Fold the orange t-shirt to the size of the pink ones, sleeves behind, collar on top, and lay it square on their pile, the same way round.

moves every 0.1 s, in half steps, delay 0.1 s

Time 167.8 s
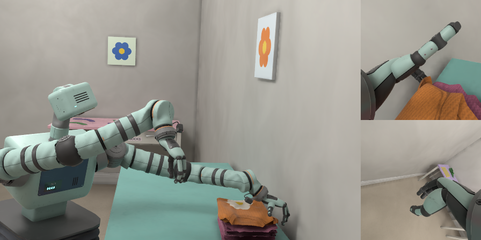C509 R501588539497600504552505415031t513518604i518560605m503561605e421572545 L601649614526597495405526517024t604491531i518455605m503454605e507616664

L488494499502500504500
L487494500500500504500
L485496501500500504500
L482496500503500505500
L482494500501500506500
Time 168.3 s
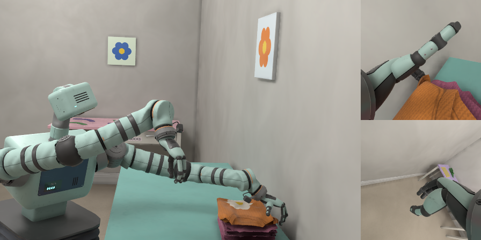C509 R501588539497600504552505415031t513518604i518560605m503561605e421572545 L599649614522597496404522517024t604491531i518455605m503454605e507616665

L482494500501500506500
L480494501501500506500
L482494500501500506500
L482496500501500506500
L482494500503500505500
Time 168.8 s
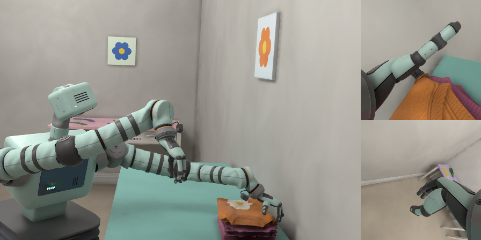C509 R501588539497600504552505415031t513518604i518560605m503561605e421572545 L594649614516599497403516518024t604491531i518455605m503454605e507616666

L484494499501500506500
L487494500500500504500
L489496501
L493496499501500502500
hold
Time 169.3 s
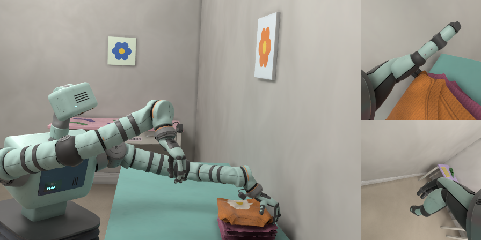C509 R501588539497600504552505415031t513518604i518560605m503561605e421572545 L592649614512599498402513518024t604491531i518455605m503454605e507616668

hold
hold
hold
L503494501499498498500
L513494503498498496500
L517496503499500494500
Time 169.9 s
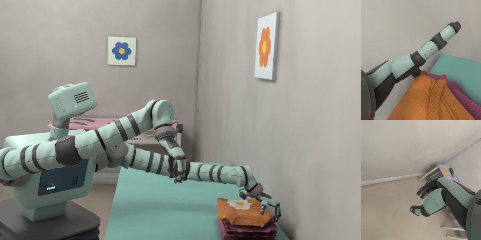C509 R501588539497600504552505415031t513518604i518560605m503561605e421572545 L593648614513599498402513517024t604491531i518455605m503454605e507615667

L519494502500500491500
L521488501498500487500
L518480500497500486500
L512472501497500490500
L504464500498500492500
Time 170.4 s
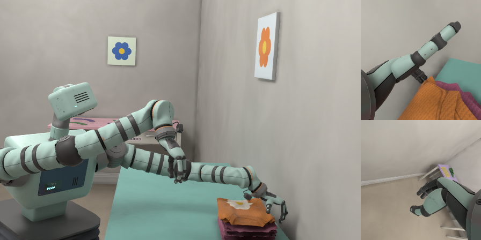C509 R501588539497600504552505415031t513518604i518560605m503561605e421572545 L599646614522598496404522517024t604491531i518455605m503454605e507615664

L499458498
L497456499
L492458502500498500500
L487462502501496502500
L486464503499496503500
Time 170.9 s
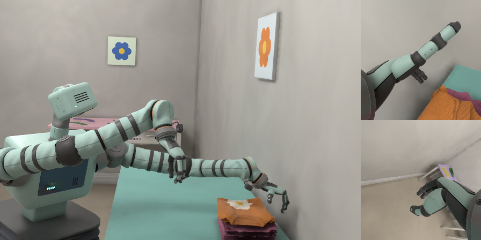C509 R501588539497600504552505415031t513518604i518560605m503561605e421572545 L599636614524597496404524516024t604491531i518455605m503454605e508612664

L483466506499496503500
L480470505502496504500
L482474505
L484476504501498502500
L485482505
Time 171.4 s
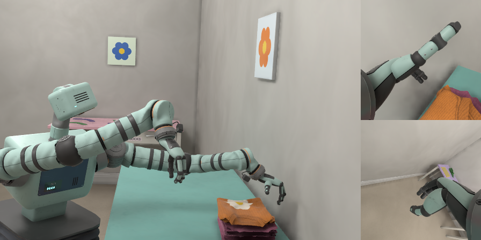C509 R501588539497600504552505415031t513518604i518560605m503561605e421572545 L596629615522598497403522513024t604491531i518455605m503454605e508609666

L488488504
L494494501
hold
hold
Rt500494500i500506500m500506500 L481484507499500503500t491507528i500476501m500475501e500492509
Rt500489500i500512500m500511500 L468474516t473513550i500468500m500469500e497486529
